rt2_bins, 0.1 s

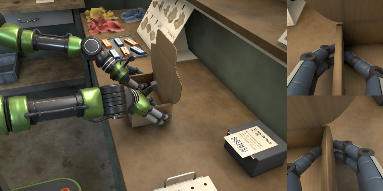R 576 -111 31, 75 -5 -66, -5 -100 2, 18, tips 0 -32 144, 12 2 144, -12 3 144. L 573 117 28, 81 11 -57, -3 -97 -24, 4, tips 0 22 144, 12 -1 147, -12 3 144. Base. Camera 343 -656 554, 23 77 -60, 96 -29 0

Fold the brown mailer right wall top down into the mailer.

0 128 128 128 128 128 128 255 128 131 127 128 125 127 128 125 127 128 128 128 128 128 128 255 128 128 128 128 128 128 128 128 128 128 128 128
